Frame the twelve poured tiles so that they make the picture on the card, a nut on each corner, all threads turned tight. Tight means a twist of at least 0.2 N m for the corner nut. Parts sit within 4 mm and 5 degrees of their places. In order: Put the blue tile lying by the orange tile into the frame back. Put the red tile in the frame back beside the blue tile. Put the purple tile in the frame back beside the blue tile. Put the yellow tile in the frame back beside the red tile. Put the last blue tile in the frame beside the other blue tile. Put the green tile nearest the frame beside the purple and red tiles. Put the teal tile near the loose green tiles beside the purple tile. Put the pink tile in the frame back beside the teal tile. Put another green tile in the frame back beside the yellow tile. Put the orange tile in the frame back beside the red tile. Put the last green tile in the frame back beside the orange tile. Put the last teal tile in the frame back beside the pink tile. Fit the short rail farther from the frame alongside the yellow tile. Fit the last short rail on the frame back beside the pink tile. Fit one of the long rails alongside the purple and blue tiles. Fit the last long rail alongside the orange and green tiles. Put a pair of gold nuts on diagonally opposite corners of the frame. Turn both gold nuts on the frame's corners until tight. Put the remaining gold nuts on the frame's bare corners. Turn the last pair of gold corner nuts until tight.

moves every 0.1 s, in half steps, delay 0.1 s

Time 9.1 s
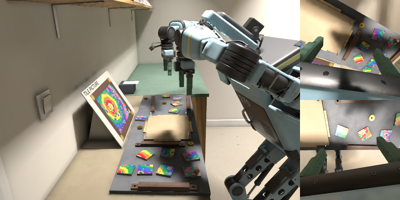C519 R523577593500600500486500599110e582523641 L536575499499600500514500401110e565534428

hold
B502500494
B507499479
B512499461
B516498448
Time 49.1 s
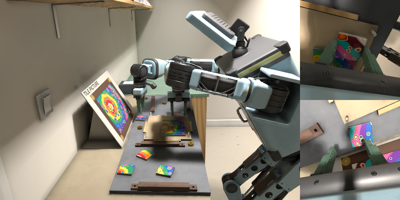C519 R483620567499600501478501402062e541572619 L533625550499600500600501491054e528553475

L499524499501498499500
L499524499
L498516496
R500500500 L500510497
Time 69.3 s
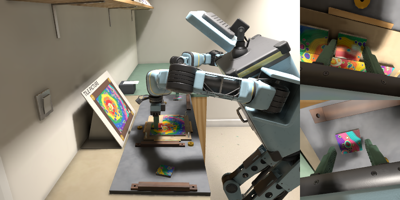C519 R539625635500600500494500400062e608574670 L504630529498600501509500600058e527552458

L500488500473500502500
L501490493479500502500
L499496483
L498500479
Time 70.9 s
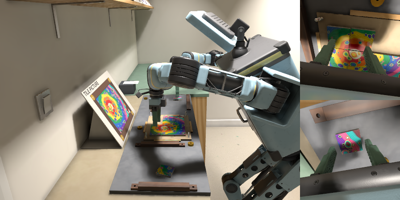C519 R539625635500600500494500400062e608574670 L504621516497599488528512595063e529546452

L507500394504566493500
L507502394504566493500
L507500394503566491500
L508500392501566493500
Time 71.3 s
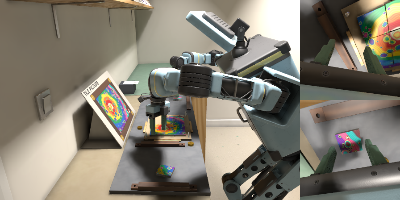C519 R539625635500600500494500400062e608574670 L506621490498600493575507566063e538549422

L508500392503566494500e558514406
L508500392504566496500
L507500394504566496500
L507502394504566496500
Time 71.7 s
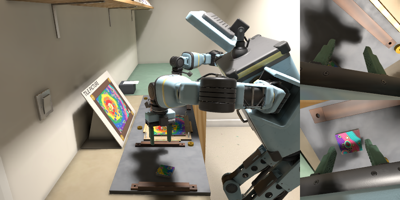C519 R539625635500600500494500400062e608574670 L508621470498600496596503528063e548552407

L508502395503566497500
L507502402503560497500e563524447
L507506416501552499500e553520462
L504516446501534499500e533518476
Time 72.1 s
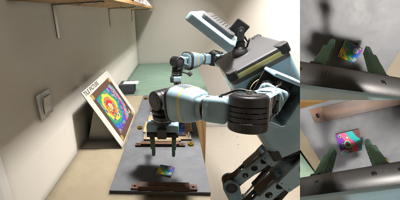C519 R539625635500600500494500400062e608574670 L509621447499600500598501481063e563559392

L502524472500518500500e515514490
L498516490
L501506499500502500500
L501500501
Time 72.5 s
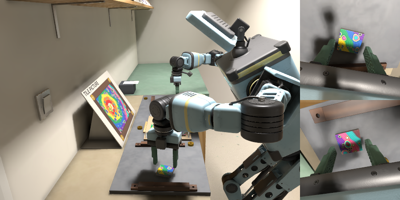C519 R539625635500600500494500400062e608574670 L510625439499600500593501464063e568562389

hold
L500504500
L500518500
L500532500
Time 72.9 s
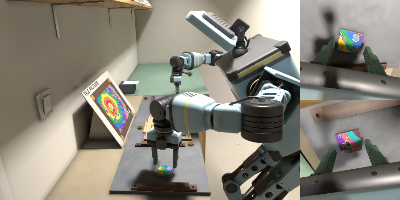C519 R539625635500600500494500400062e608574670 L510625439499600501593501464063e568562389

L500534500
L500526500
L500514500
L499504501500500500460
